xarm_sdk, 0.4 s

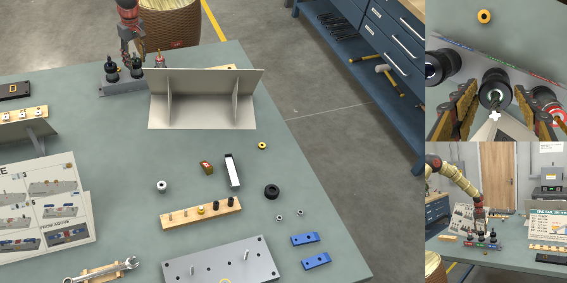R 503 -265 126, 0 0 -100, -35 94 0, 56. Base. Camera 1791 -471 1146, -59 26 -76, 36 93 4
arm.set_servo_cartesian([502.8, -265.3, 125.9, -179.8, 0.2, -159.5])
arm.set_gripper_position(363)
base.move(0.0, 0.0, 0.0)

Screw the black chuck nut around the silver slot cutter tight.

arm.set_servo_cartesian([503.7, -265.8, 125.4, -179.7, -0.1, -104.5])
